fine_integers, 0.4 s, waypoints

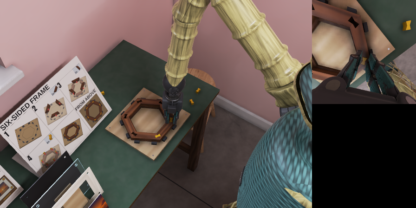R 520 -291 53, 1 0 -100, -97 -25 -1, 21. Base. Camera 291 537 1314, 20 -56 -81, -94 -34 0
52026,-29111,5276,-24769,19241,-71,2112,0,0,0

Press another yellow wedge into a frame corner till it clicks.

51996,-29031,6182,-24773,19245,-85,2113,2,-1,-4
